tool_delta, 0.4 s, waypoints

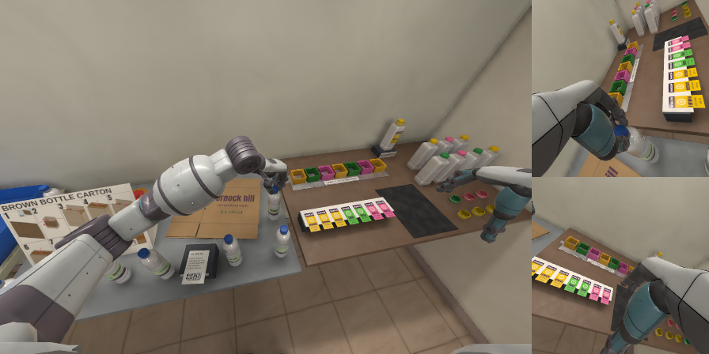R 506 379 256, 0 100 0, 0 0 100, 119, tips 21 -14 152, 30 130 154, 6 130 155. L 35 533 458, 1 100 0, -69 1 -72, 18, tips 22 -40 153, 34 -77 155, 8 -79 154. Base. Head 0 46. Camera 1531, 0 72 70, 100 0 0

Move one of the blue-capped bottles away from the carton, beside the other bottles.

R501499500 L460622419500500509486t503473490i497516494m500513494 B500500500
